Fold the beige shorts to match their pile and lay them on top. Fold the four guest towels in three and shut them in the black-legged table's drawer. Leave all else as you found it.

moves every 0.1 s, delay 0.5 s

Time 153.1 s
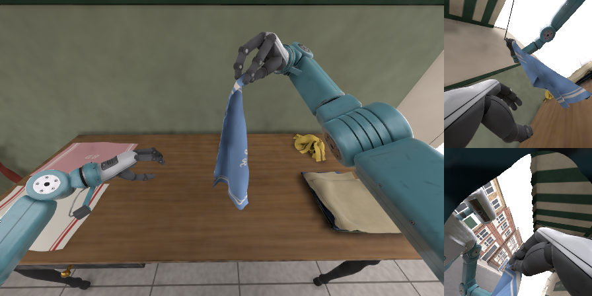C540 R512523336434550443462413467000t510543624i521545624m502553624e562540308 L447591333557571541443571458045t515483624i521423625m504423625e388597240 E500540

hold
hold
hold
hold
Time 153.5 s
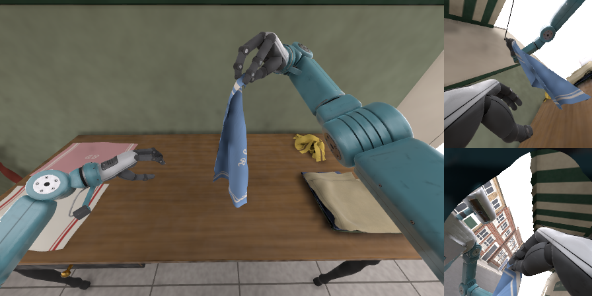C540 R512523336434550443462413467000t510543624i521545624m502553624e562540308 L447591333557571541443571458045t515483624i521423625m504423625e388597240 E500540

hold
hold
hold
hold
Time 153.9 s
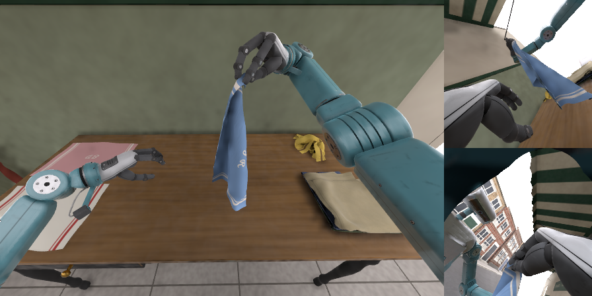C540 R512523336434550444462413467000t510543624i521545624m502554624e562540308 L447591333557571541443571458045t515483624i521423625m504423625e388597240 E500540

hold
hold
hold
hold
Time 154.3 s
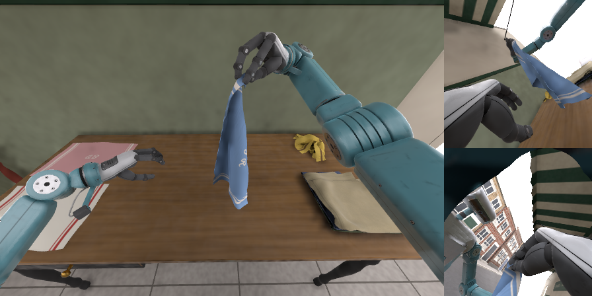C540 R512523336434550444462413467000t510543624i521545624m502554624e562540308 L447591333557571541443571458045t515483624i521423625m504423625e388597240 E500540

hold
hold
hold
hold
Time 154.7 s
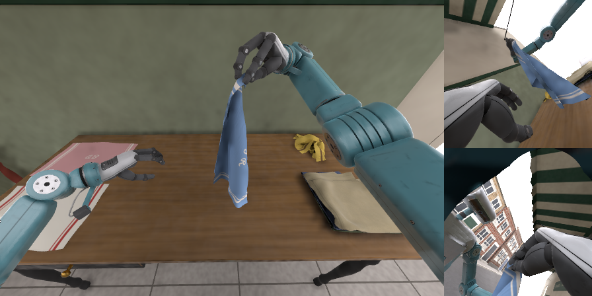C540 R512523336434550444462413467000t510543624i521545624m502554624e562540308 L447591333557571541443571458045t515483624i521423625m504423625e388597240 E500540

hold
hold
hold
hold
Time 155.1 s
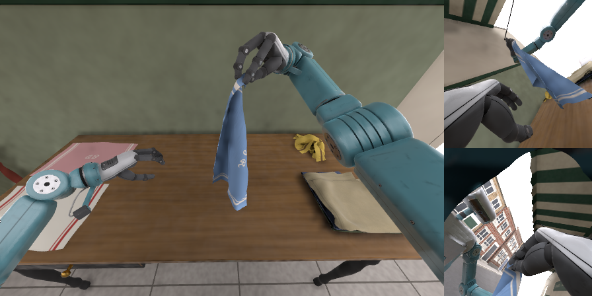C540 R512523336434550444462413467000t510543624i521545624m502554624e562540308 L447591333557571541443571458045t515483624i521423625m504423625e388597240 E500540

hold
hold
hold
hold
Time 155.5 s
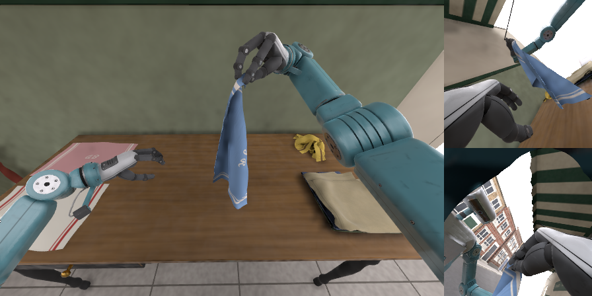C540 R512523336434550444462413467000t510543624i521545624m502554624e562540308 L447591333557571541443571458045t515483624i521423625m504423625e388597240 E500540

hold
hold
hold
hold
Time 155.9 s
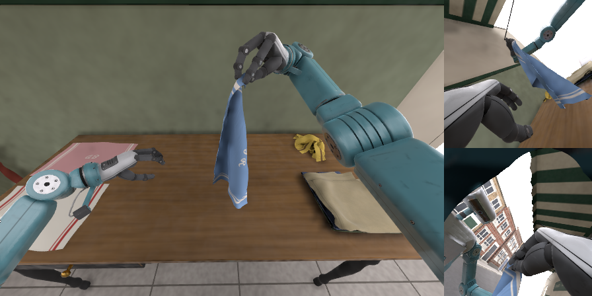C540 R512523336434550444462413467000t510543624i521545624m502554624e562540308 L447591333557571541443571458045t515483624i521423625m504423625e388597240 E500540

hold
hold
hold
Le495494500
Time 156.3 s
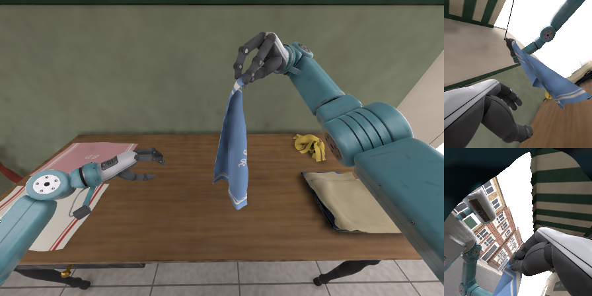C540 R512523336434550444462413467000t510543624i521545624m502554624e562540308 L447591333557571541443571458045t515483624i521423625m504423625e388597240 E500540

Le487485499
Le482480499
L500500500e482479500
L502501500499499498500t500498500i500501500e487483500
L506504500496496493500t501493500i500504500m500502500e495494496
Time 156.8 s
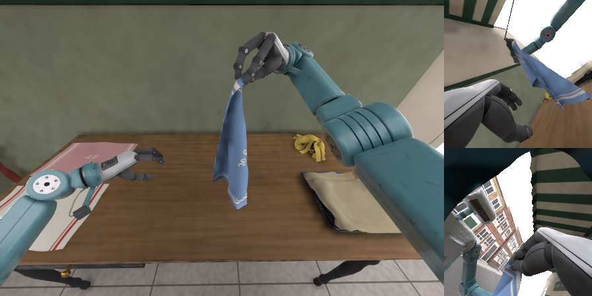C540 R512523336434550444462413467000t510543624i521545624m502554624e562540308 L447591333557571541443571458045t515483624i521423625m504423625e387596240 E500540

L510507499493494489500t500498500i500501500m500500501
L512508498492493488500t500501500m500501500
L512508499492492487500i500499500
L511508499492492487500
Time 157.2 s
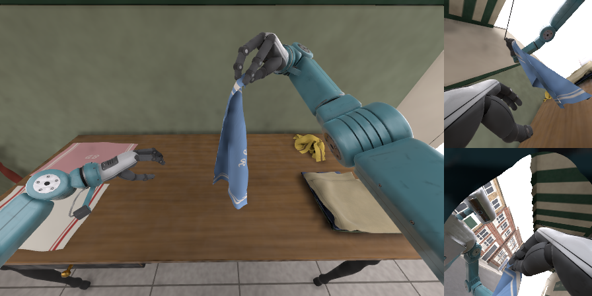C540 R512524336434550443462413467000t510543624i521545624m502553624e562540308 L447591333557571541443571458045t515483624i521423625m504423625e380588240 E500540

L512508499493492488500
L512508499492493488500
L512508499492493487500
L512508499492492487500
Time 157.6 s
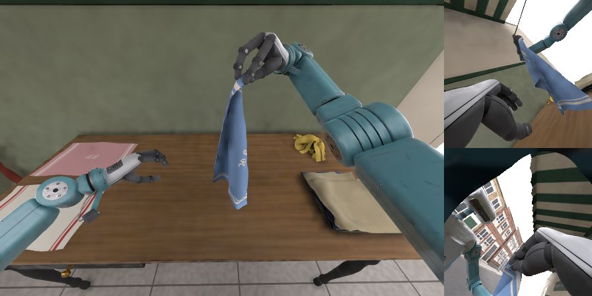C540 R512524336434550443462413467000t510543624i521545624m502553624e562540308 L451593333564566540458574447041t515481624i521425625m504424625e382590237 E500540

L512509498492492488500
L512508499492492488500
L512508499493493488500
L511508498493493488500
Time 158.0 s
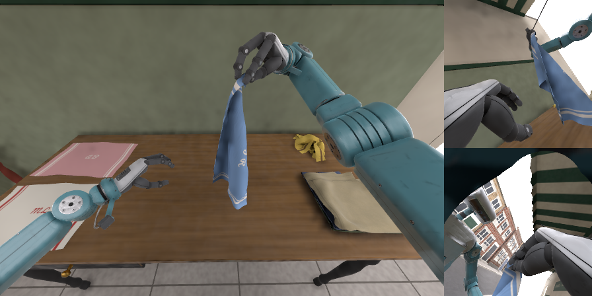C540 R512524336434550444462413467000t510543624i521545624m502553624e562540308 L456596333571558541478573435042t515482624i521425625m504424625e384593235 E500540

L512509498492492487500
L512509499492492488500
L512509499492493488500
L512508498492493488500
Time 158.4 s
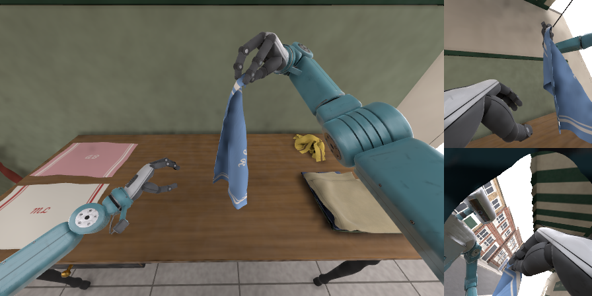C540 R512523336434550444462413467000t510543624i521545624m502553624e562540308 L462600332576549543499567425042t515482624i521425625m504424625e381589238 E500540

L513508498492492488500
L513508498492492488500
Ri497478487 L513509498492493488500
L512509498492493487500
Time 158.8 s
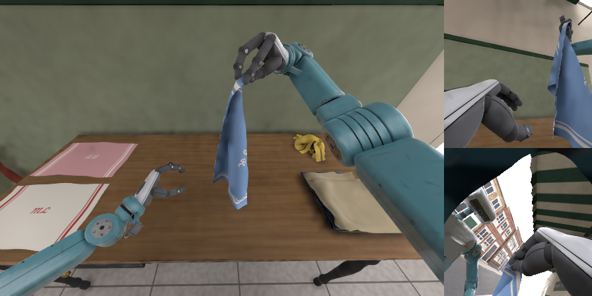C540 R512524336434550444462413467000t510543624i521545624m502553624e562540308 L467603332579539547519556420042t515482624i521425625m504424625e384593240 E500540

L512509498492492487500
L513508498492492488500
L513508499492492488500
L513508499492492488500e526517491
